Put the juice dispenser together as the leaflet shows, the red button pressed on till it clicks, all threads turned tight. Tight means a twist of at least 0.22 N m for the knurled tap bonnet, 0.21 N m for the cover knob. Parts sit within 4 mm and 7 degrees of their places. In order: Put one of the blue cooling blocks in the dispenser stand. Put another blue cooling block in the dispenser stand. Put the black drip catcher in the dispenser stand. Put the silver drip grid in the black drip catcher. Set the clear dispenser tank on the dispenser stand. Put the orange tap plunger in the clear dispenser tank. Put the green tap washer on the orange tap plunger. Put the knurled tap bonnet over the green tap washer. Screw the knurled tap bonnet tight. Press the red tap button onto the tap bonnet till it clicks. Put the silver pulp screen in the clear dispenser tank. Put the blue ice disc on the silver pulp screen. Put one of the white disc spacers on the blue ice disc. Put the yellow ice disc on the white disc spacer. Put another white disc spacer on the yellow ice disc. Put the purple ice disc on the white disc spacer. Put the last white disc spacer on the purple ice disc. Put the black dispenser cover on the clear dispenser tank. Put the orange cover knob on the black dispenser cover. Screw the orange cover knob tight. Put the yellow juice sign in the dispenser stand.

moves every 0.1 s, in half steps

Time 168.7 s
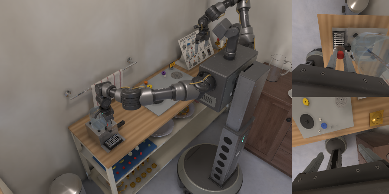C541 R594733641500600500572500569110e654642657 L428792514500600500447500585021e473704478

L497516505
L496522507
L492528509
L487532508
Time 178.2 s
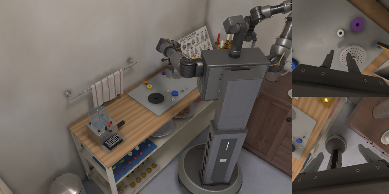C541 R670733633500600500600500503110e725642606 L550826693500600499547501588040e526725644

L566514549
L551510539
L534508528
L521506519
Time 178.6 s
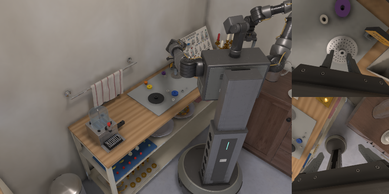C541 R670733633500600500600500503110e725642606 L560829700500600500547501588040e545731647

L508502510
hold
hold
L500500500
hold
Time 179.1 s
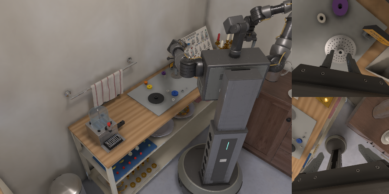C541 R670733633500600500600500503110e725642606 L561829701500600500547500588040e548732647

hold
hold
L500512500
L500524500
L503526499
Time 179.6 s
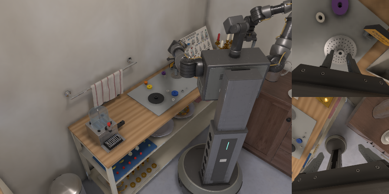C541 R670733633500600500600500503110e725642606 L561832701500600500547500588040e549734647

L502516501
L500508500
hold
hold
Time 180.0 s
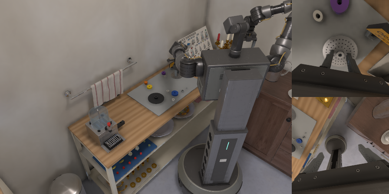C541 R670733633500600500600500503110e725642606 L561834701500600500547500588040e551736647

L500500500500500500493
hold
hold
L501498498500500500493
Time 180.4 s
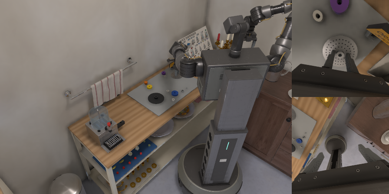C541 R670733633500600500600500503110e725642606 L561834701500600500547500588027e551736647

hold
L500500500500500500493
hold
hold
hold
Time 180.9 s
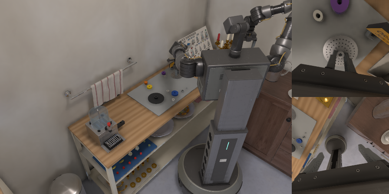C541 R670733633500600500600500503110e725642606 L561834701500600500547500588024e551736647

L498500499500500500493
L498500499500500500504
hold
hold
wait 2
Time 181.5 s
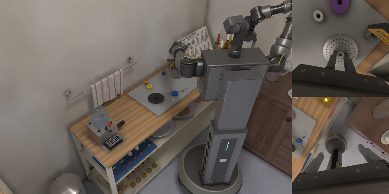C541 R670733633500600500600500503110e725642606 L561834701500600500547500588023e551736647

L498478499
L492456494
L473438479e423434504
L454432464
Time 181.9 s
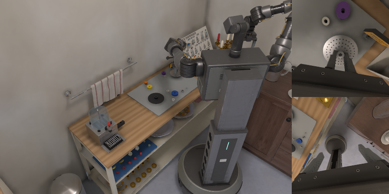C541 R670733633500600500600500503110e725642606 L559826700499600500547500588023e542728647

L439432452499502497500
L432438447
L429442445498504499500
L430442446
